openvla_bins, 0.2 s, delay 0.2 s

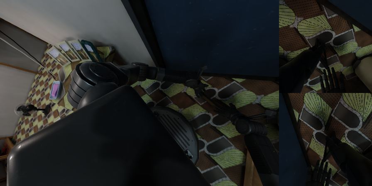R 509 39 596, -26 -76 60, 59 37 72, 29, tips 55 104 74, 27 143 97, 5 153 103, -17 145 98, -40 123 85. L 487 11 613, 81 57 -16, -23 6 -97, 29, tips 56 -104 74, 26 -144 97, 4 -153 102, -17 -142 101, -40 -123 85. Base. Head 55 60. Camera 1002, -40 -19 -90

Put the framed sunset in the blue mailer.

132 124 127 128 128 128 38 128 128 128 128 128 128 128 128 128 128 128 128 128 128 128 133 123 127 128 128 128 38 128 128 128 128 128 128 128 128 128 128 128 128 128 128 128 128 128 128 128 128
